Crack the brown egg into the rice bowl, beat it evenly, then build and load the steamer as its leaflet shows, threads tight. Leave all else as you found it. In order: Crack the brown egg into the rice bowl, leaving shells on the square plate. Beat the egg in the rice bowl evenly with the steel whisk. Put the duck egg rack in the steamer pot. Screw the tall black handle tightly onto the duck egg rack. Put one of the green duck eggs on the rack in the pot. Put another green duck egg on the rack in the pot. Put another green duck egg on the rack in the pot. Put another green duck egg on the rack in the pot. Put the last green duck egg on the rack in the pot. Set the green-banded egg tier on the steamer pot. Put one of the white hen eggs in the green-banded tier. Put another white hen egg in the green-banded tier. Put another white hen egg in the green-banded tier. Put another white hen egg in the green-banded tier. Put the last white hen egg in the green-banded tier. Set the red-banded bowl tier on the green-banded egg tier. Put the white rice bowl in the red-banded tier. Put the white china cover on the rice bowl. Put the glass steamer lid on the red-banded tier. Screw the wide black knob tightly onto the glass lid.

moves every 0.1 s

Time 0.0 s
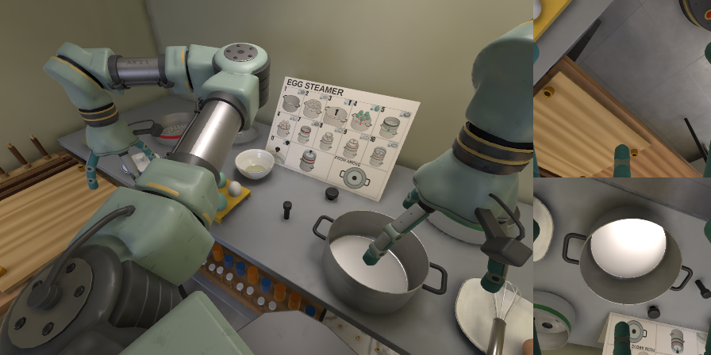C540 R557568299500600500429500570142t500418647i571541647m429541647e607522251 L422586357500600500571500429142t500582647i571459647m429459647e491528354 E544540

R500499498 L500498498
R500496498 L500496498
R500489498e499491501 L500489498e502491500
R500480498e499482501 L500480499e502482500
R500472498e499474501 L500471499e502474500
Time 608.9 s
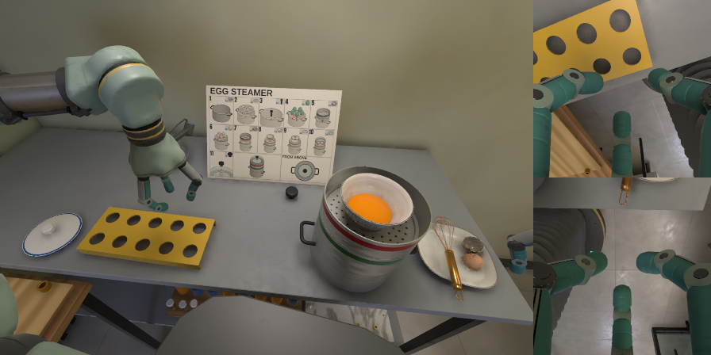C544 R605584287500600500582500442030t500477646i520512646m480512646e644530229 L453589333499600500600501504043t500534646i524486646m476486646e386532310 E514544

L435515504t500491498i492505497m508505497
L435515504t500499500i500500501m501500500
L435516504t500500501i504498501m496498501
L436515504500500500500i506496502
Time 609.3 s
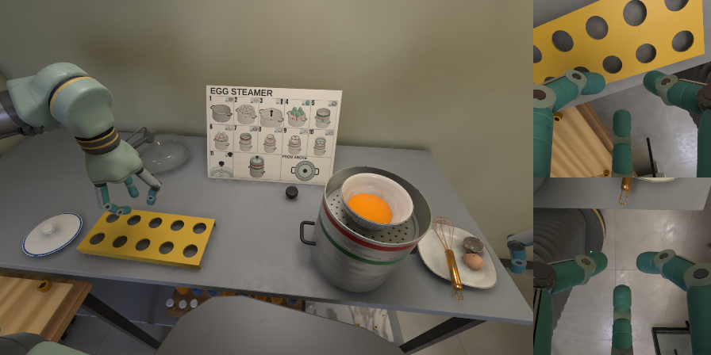C544 R605584288500600500582500442030t500477646i520512646m480512646e644530229 L427596335500600500600500504040t500530646i524487646m477487646e372540294 E514544

L435515503
L435515503
L435516503
L436516504
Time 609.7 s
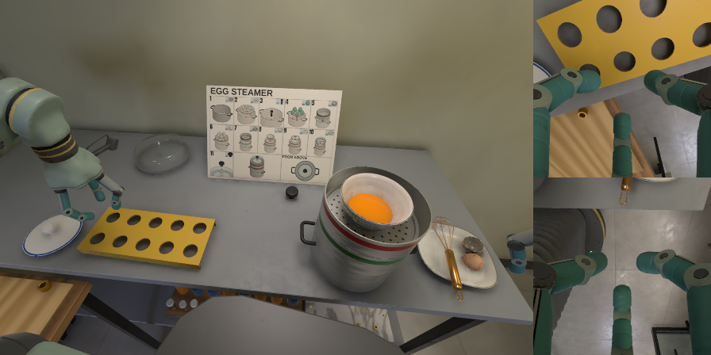C544 R605584288500600500582500442030t500477646i520512646m480512646e644530230 L405602336500600500600500504044t500530647i526485646m474485646e365547280 E514544

L436515504
L436515504
L435515504
L435515504
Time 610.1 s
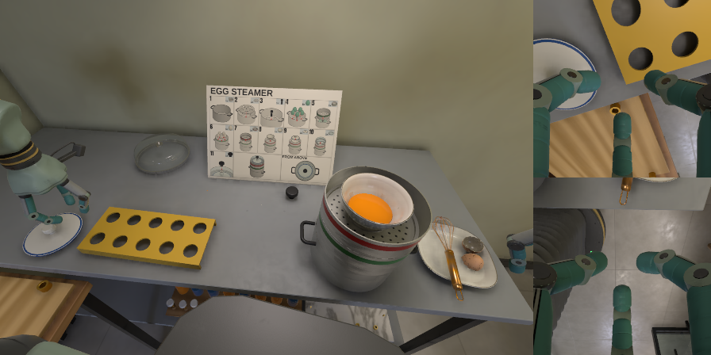C544 R605584288500600500582500442030t500477646i520512646m480512646e644530230 L385607338500600500600500504044t500530647i526485646m474485646e362552271 E514544

L435515503500500500500
L437515503
L443513503
L452510503
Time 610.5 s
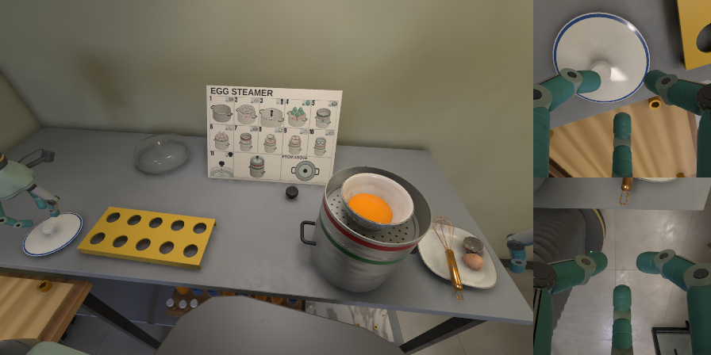C544 R605584288500600500582500442030t500477646i520512646m480512646e644530230 L360613340501600499600499504044t500530647i526485646m474485646e361552269 E514544

L470506501
L486502500
hold
hold
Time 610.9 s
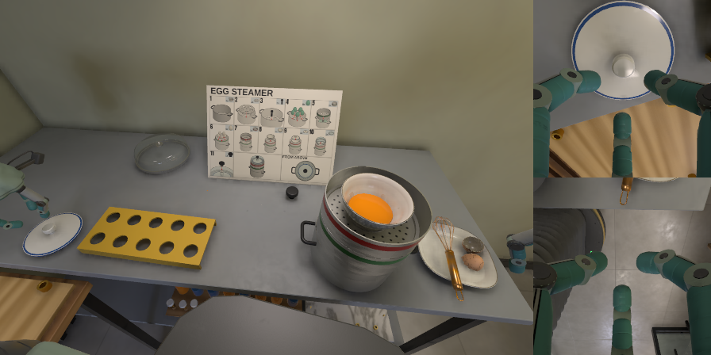C544 R605584288500600500582500442030t500477646i520512646m480512646e644530230 L355615340500600499600500504044t500530647i526485646m474485646e362552270 E514544

hold
hold
hold
L502498499
L503497499
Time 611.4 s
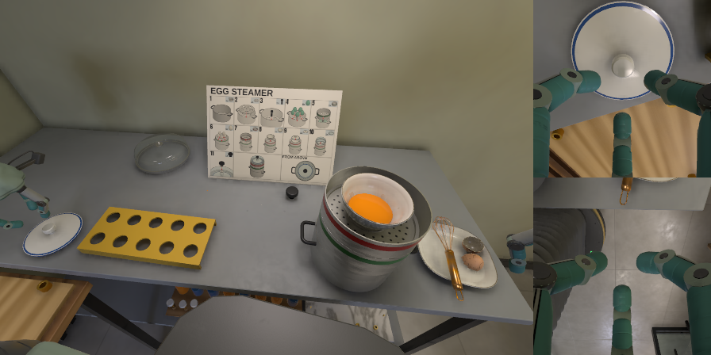C544 R605584288500600500582500442030t500477646i520512646m480512646e644530230 L355614340500600500600500504044t500530647i526485646m474485646e362552270 E514544

hold
hold
hold
L501511499
L501523499
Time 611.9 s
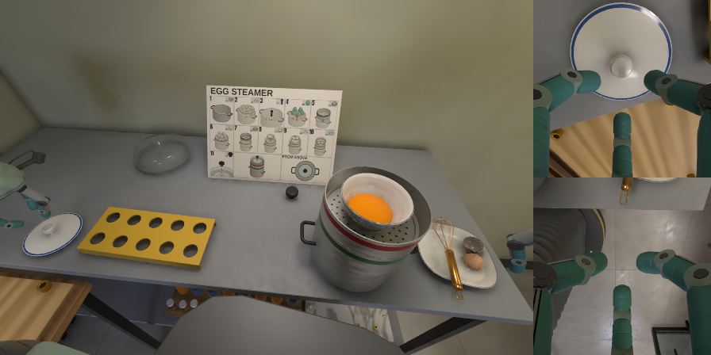C544 R605584288500600500582500442030t500477646i520512646m480512646e644530230 L355615341500600500600500504044t500530647i526485646m474485646e362552270 E514544

L501533499
L500532500
L500527499
L501520499
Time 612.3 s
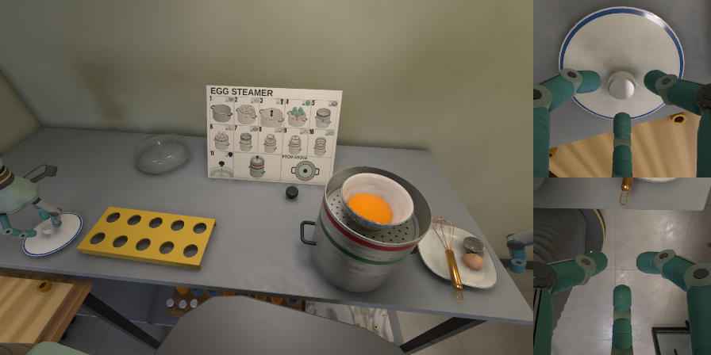C544 R605584288500600500582500442030t500477646i520512646m480512646e644530230 L355626341500600499600500504044t500530647i526485646m474485646e362552272 E514544

L501511498
hold
hold
hold
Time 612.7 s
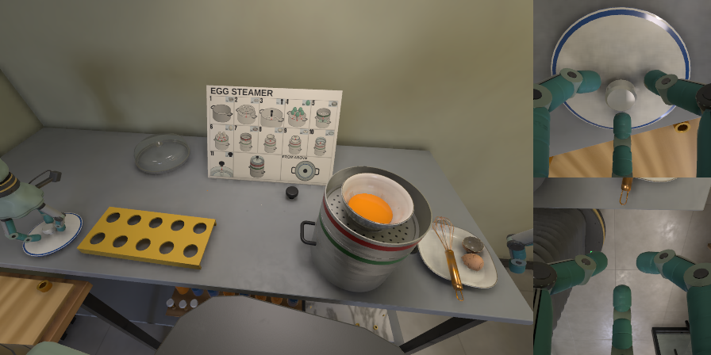C544 R605584288500600500582500442030t500477646i520512646m480512646e644530230 L355630340500600499600500504044t500530647i526485646m474485646e362552273 E514544

hold
Lt500495500i496502500m504502500
hold
Lt500495500i496502500
Lt500495500i496503500m504502500
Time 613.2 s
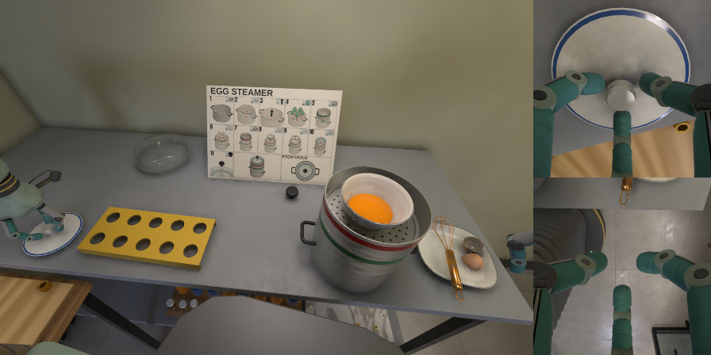C544 R605584288500600500582500442030t500477646i520512646m480512646e644530230 L355630341500600500600500504035t500525647i522487646m478487646e362552273 E514544

Lt500495500i496503500m504502500
Lt500495500
Lt500495500i496502500m504502500
Lt500495500i496502500m504502500
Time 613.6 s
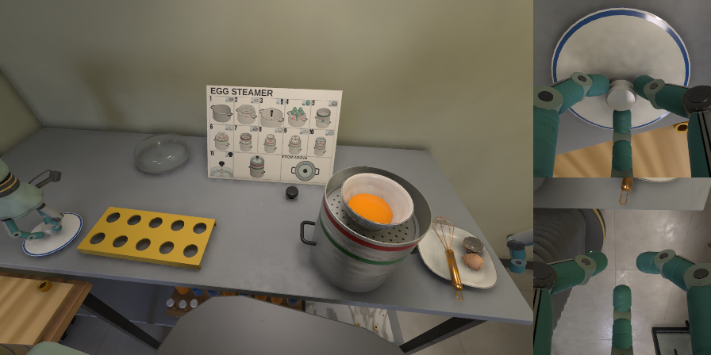C544 R605584288500600500582500442030t500477646i520512646m480512646e644530230 L355630341500600500600500504026t500520647i519489647m481489646e362552273 E514544

Lt500499500i499500500m504502500
Lt500496498i495503498m504502498
Lt500490495i488507493m511507494
Lt500488494i485509492m514508492
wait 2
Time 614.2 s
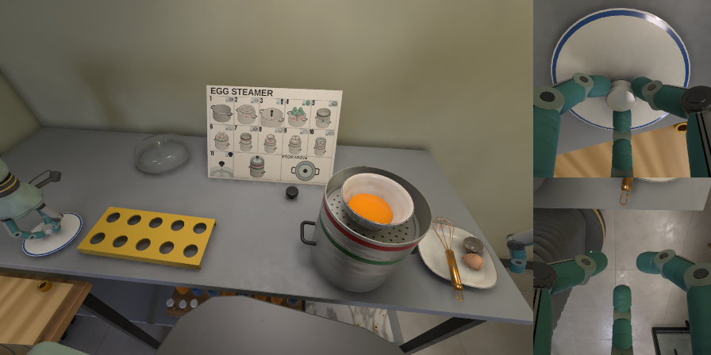C544 R605584288500600500582500442030t500477646i520512646m480512646e644530230 L355630340500600499600500504022t500518646i517490646m483490646e362552273 E514544

L502485499
L507472499
L523465498
L541468496
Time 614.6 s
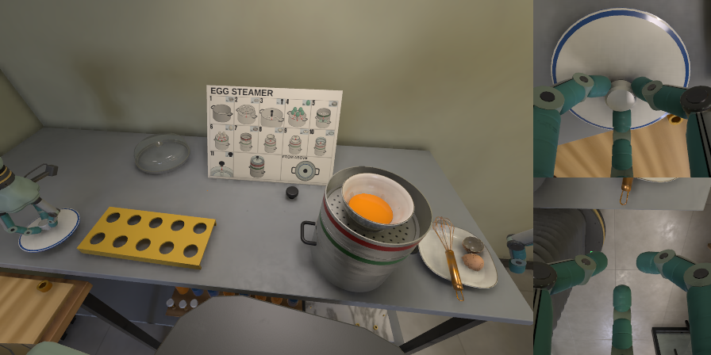C544 R605584288500600500582500442030t500477646i520512646m480512646e644530229 L358623340500600500600500504022t500518646i517490646m483490646e362552271 E514544

L556473495t500488495i484509492m515509492
L563475494t500486493i482510490m517510490
L565477494t500485493i480511489m519511489
L565477494
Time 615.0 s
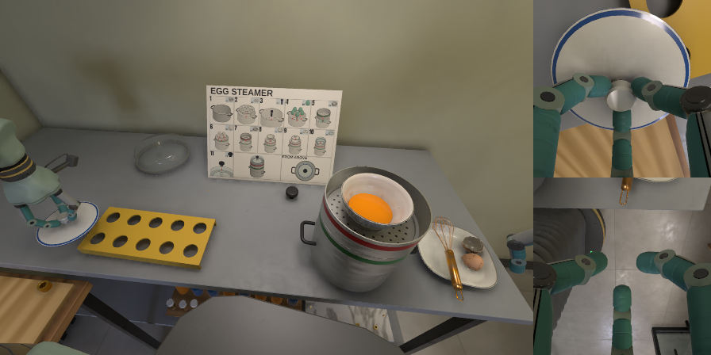C544 R605584288500600500582500442030t500477646i520512646m480512646e644530230 L378615339500600500600500504022t500518646i517490646m483490646e362551270 E514544

L564478494
L564478494
L564478494
L564477494
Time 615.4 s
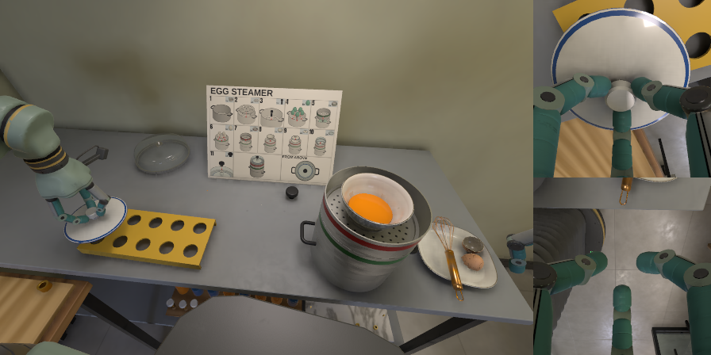C544 R605584288500600500582500442030t500477646i520512646m480512646e644530230 L400608337500600500600500504022t500517646i517490646m483490646e364550277 E514544

Re500500501 L564477494e514486535
L564477494
L563477494
L563478494
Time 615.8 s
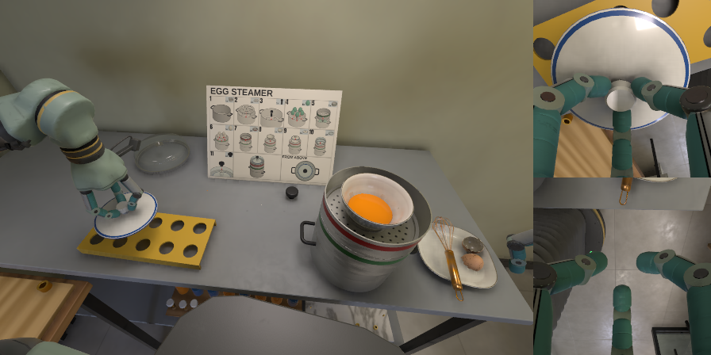C544 R605584288500600500582500442030t500477646i520512646m480512646e644530230 L423600335500600500600500504022t500517646i517490646m483490646e369545289 E514544

L563478494
L564478494
L564478494e540480547
L564478494e544480546
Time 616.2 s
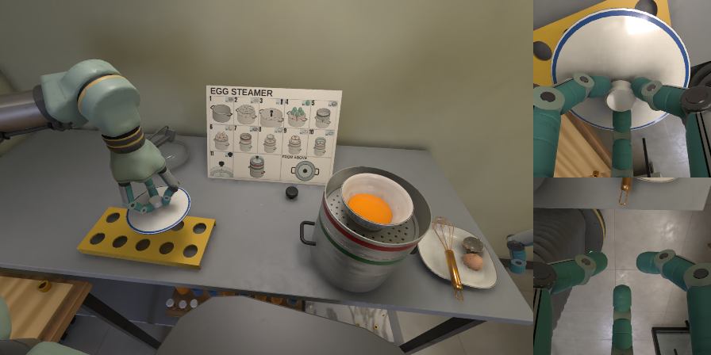C544 R605584288500600500582500442030t500477646i520512646m480512646e644531229 L445593333500600500600500504022t500517646i517490646m483490646e380539305 E514544

L563477495e549480544
L563477494e552480541
L563478494e557483539
L563478494e558483535
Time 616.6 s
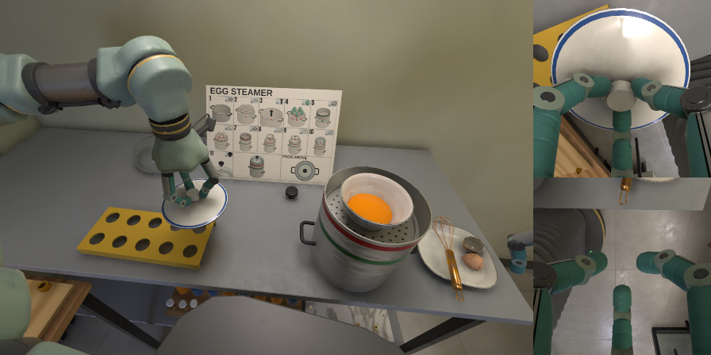C544 R605584287500600500582500442030t500477646i520512646m480512646e644530229 L464586332500600500600500504022t500517646i517490646m483490646e398531320 E514544

L563478494
L563478494
L563478494
L563478494
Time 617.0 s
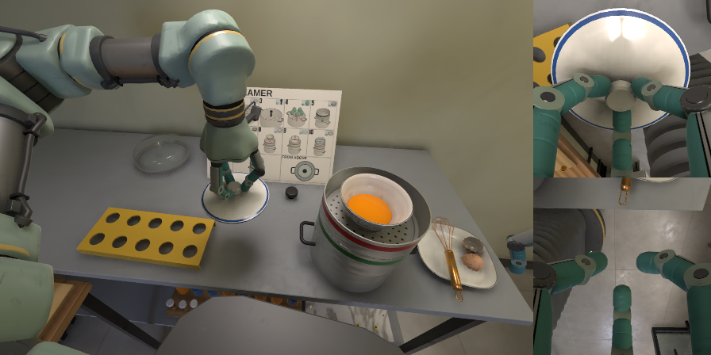C544 R605585287500600500582500442030t500477646i520512646m480512646e644531229 L489579330500600500600500504022t500517646i517490646m483490646e419526330 E514544

L563478495
L563479495
L563482494
L563484494
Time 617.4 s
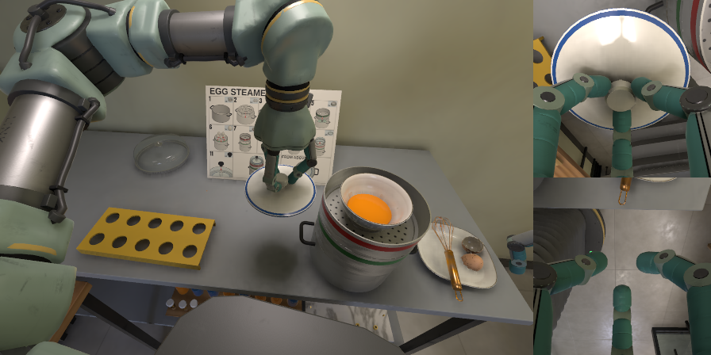C544 R605585287500600500582500442030t500477646i520512646m480512646e644531229 L512572328500600499600500504022t500517646i517490646m483490646e442520333 E514544

L564488494
L565491494
L565493494
L564493494
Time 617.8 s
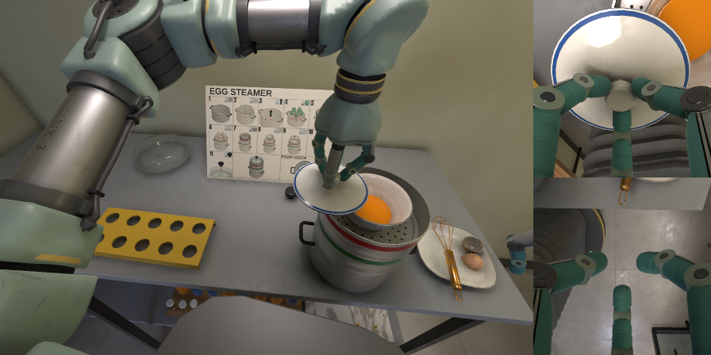C544 R605585287500600500582500442030t500477646i520512646m480512646e643530229 L535569326500600499600500504022t500517646i517490646m483490646e465516331 E514544

L558493495
L548494495
L530495496
hold
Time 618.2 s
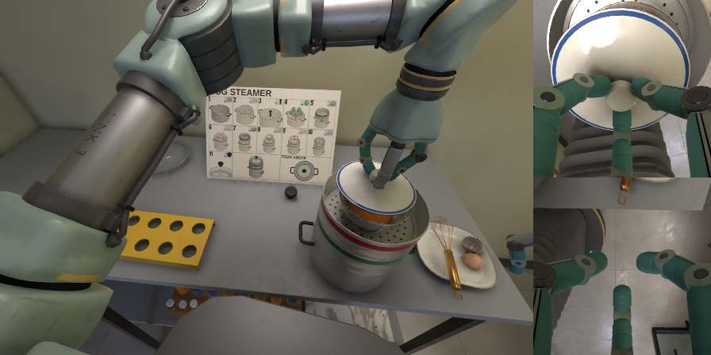C544 R604585287500600500582500442030t500477646i520512646m480512646e643530229 L553567325500600499600500504022t500517646i517490646m483490646e482515325 E514544

hold
hold
hold
hold
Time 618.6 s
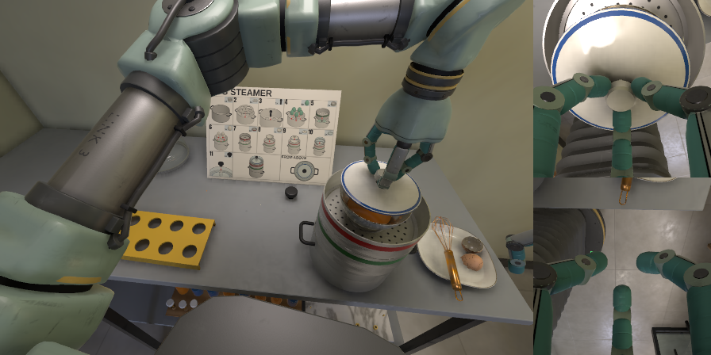C544 R604584287500600500582500443030t500477646i520512646m480512646e643530229 L554567325500600500600500504022t500517646i517490646m483490646e483515324 E514544

hold
hold
L497499499
hold
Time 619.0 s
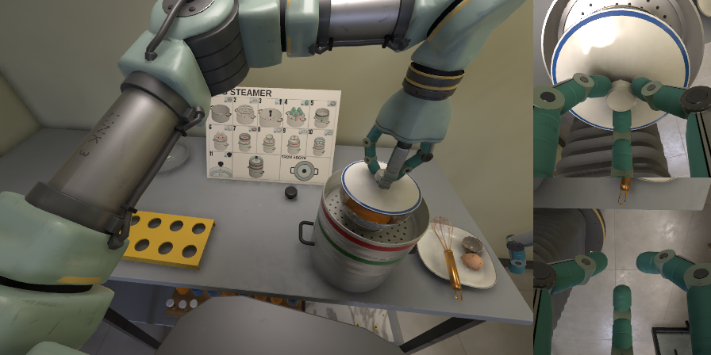C544 R604585287500600500582500442030t500477646i520512646m480512646e643530229 L554567325500600500600500504022t500517646i517490646m483490646e483515324 E514544

hold
hold
hold
L501509499
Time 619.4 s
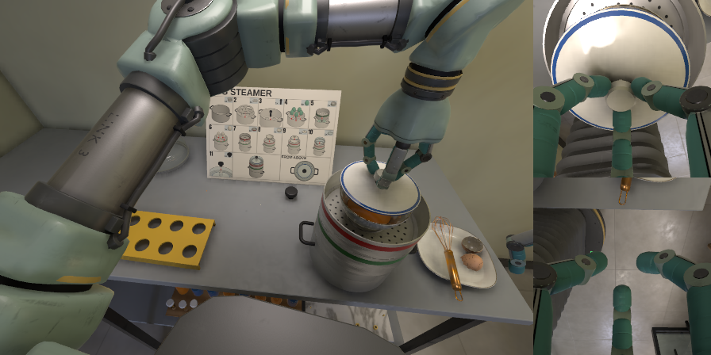C544 R604585287500600500582500442030t500477646i520512646m480512646e643530229 L554567325500600500600500504022t500517646i517490646m483490646e483515325 E514544

L503519499
L502523499e507522506
L501517499e505517504
L499509499
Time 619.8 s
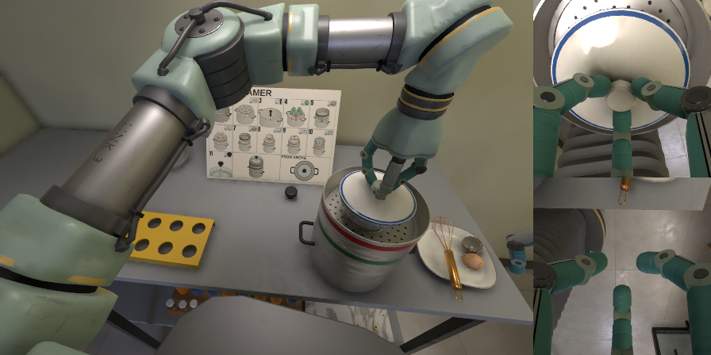C544 R604584287500600500582500442030t500477646i520512646m480512646e643530229 L555574325500600500600500504022t500517646i517490646m483490646e484520326 E514544

hold
hold
hold
hold
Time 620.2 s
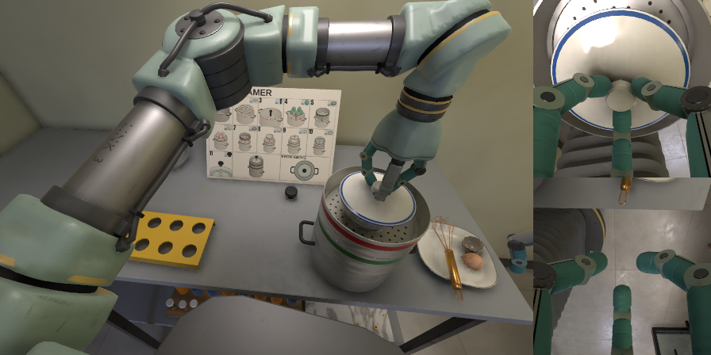C544 R604584287500600500582500442030t500477646i520512646m480512646e643530229 L555574325500600500600500504022t500517646i517490646m483490646e484521326 E514544

hold
hold
L497498499
L497498500
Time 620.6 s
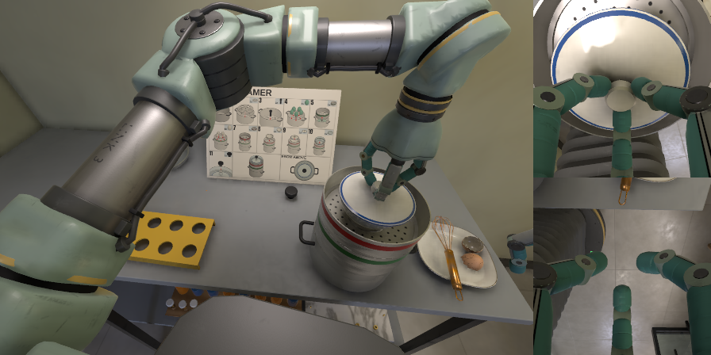C544 R604584287500600500582500442030t500477646i520512646m480512646e643530229 L555574325500600500600500504022t500517646i517490646m483490646e484521326 E514544

hold
hold
hold
Lt500489495i485509492m515508492
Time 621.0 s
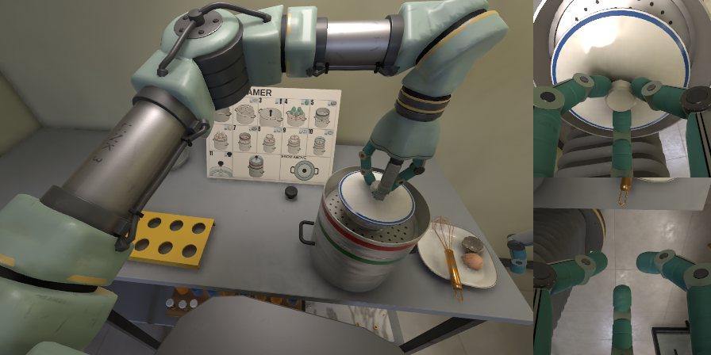C544 R604584287500600500582500442030t500477646i520512646m480512646e643530229 L554574325500600500600500504022t500517646i517490646m483490646e484521327 E514544

Lt500496499i495503498m505503498
Lt500501500i501500500m499500500
Lt500502500i502499500m498499500
Lt500503500i502498500m497498500
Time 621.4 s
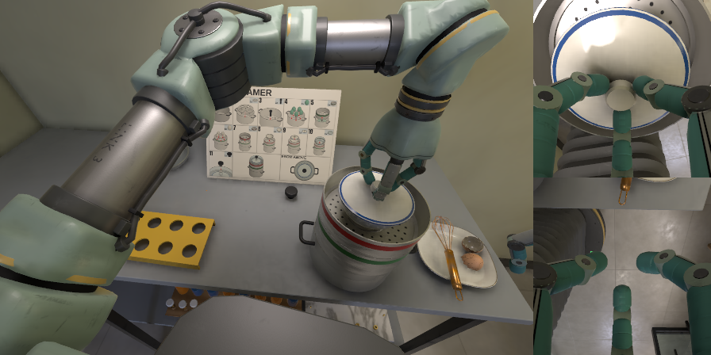C544 R604584287500600500582500442030t500477646i520512646m480512646e643530229 L555574325500600500600500504026t500520647i519489646m481489646e484521327 E514544

Lt500504500i503498500m497498500
Lt500507500i505497500m495497500
hold
Lt500504500
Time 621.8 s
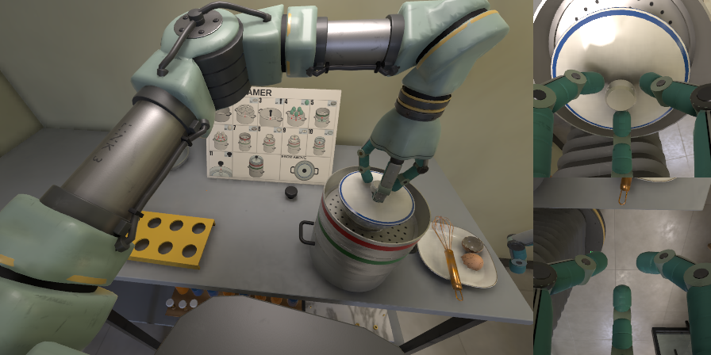C544 R604584287500600500582500442030t500477646i520512646m480512646e643530229 L555574325500600500600500504038t500527647i523486646m477486646e484521327 E514544

Lt500502500
hold
L498493499
L498485499
L499473499
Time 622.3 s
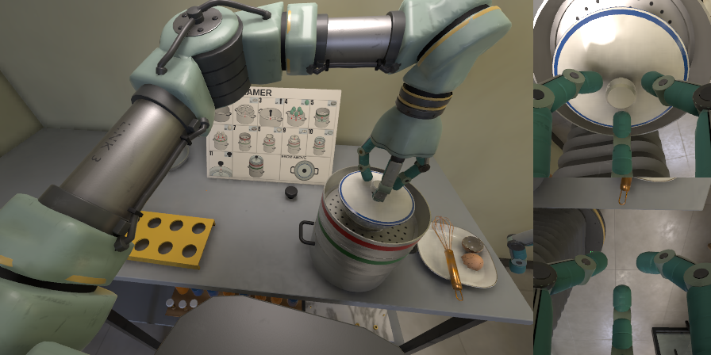C544 R604584287500600500582500442030t500477646i520512646m480512646e643530229 L554573325500600500600500504040t500528647i524486646m476486646e484519326 E514544

L499466498
L499464498
L498468498
L498478499
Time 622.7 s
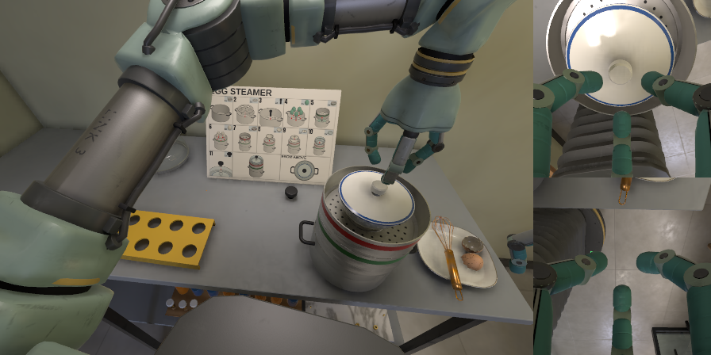C544 R604584287500600500582500442030t500477646i520512646m480512646e643530229 L555561325500600500600500504040t500528647i524486646m476486646e484512323 E514544

hold
hold
hold
B500500499
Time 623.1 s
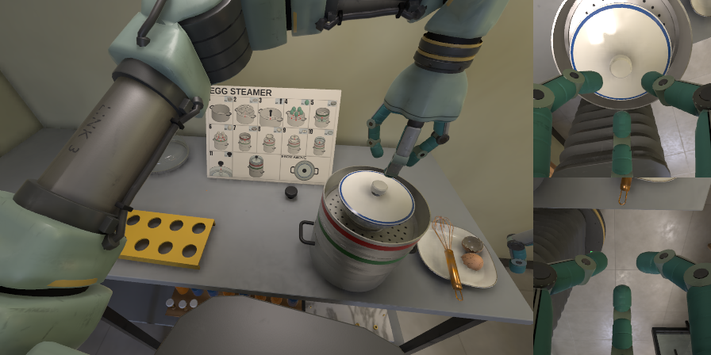C544 R604584287500600500582500442030t500477646i520512646m480512646e643530229 L555559325500600500600500504040t500528647i524486646m476486646e484510322 E514544

B499502494
B496507483
B493512469
B491518455
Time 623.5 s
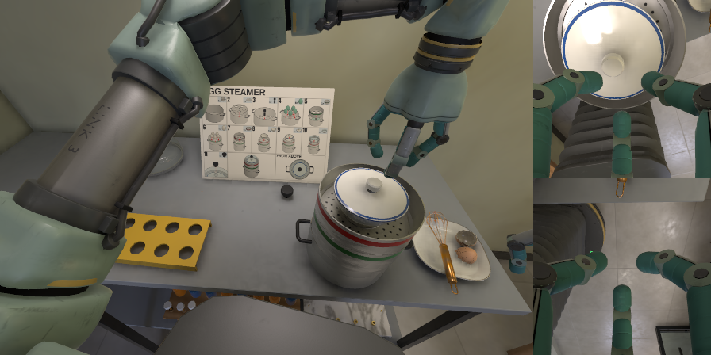C544 R604585287500600500582500442030t500477646i520512646m480512646e642530229 L554559325500600499600500504040t500528647i524486646m476486646e483510321 E514544

B489522444
B487526434
B486529427
B486531421
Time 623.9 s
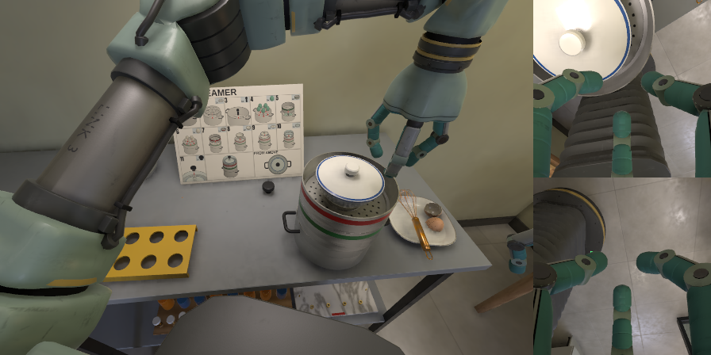C544 R604584287500600500582500442030t500477646i520512646m480512646e641530225 L554559325500600500600500504040t500528647i524486646m476486646e485510322 E514544

B485532417
B485533416
B485533418
B485531422
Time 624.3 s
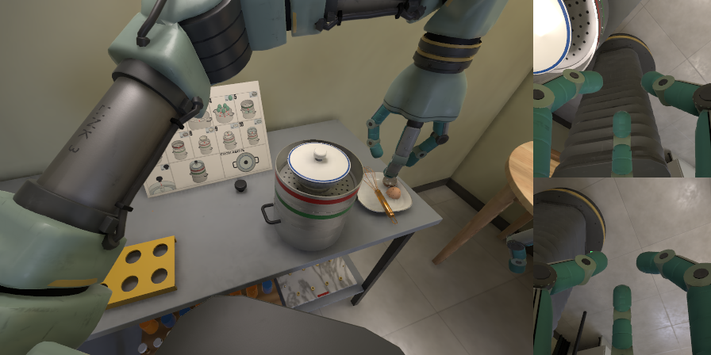C544 R604584288500600500582500442030t500477646i520512646m480512646e643530230 L554559325500600500600500504040t500528647i524486646m476486646e484510322 E514544

B486528429
B488525437
B490520447
B492516458
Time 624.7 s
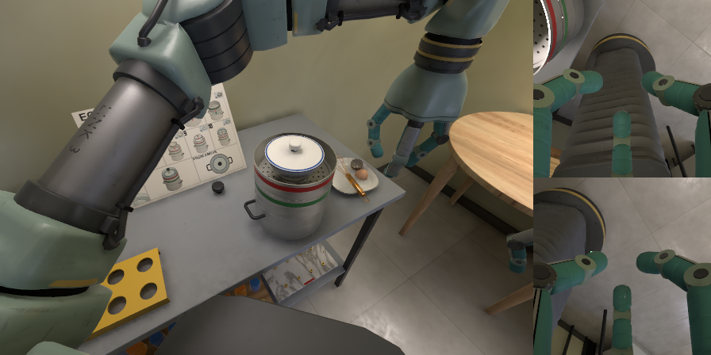C544 R605584288500600500582500442030t500477646i520512646m480512646e644530230 L555559325500600500600500504040t500528647i524486646m476486646e485510322 E514544

B494511472
B497506486
hold
hold
